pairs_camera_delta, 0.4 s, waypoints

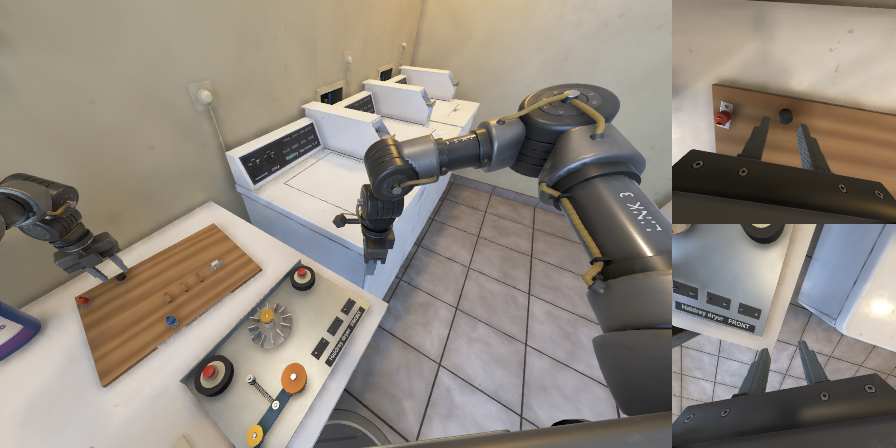R 89 104 592, 0 72 69, 4 -69 72, 39. L -657 143 662, 0 72 69, 70 -49 51, 38. Base. Camera 613, 0 -72 -69

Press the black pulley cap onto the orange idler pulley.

R: position x=+0 y=+0 z=-1 rotation rx=+0.0 ry=-0.1 rz=-0.5 | L: position x=-4 y=+0 z=+4 rotation rx=+0.6 ry=-0.3 rz=+0.4 | base forward=+0 left=+0 turn_left=+0.0
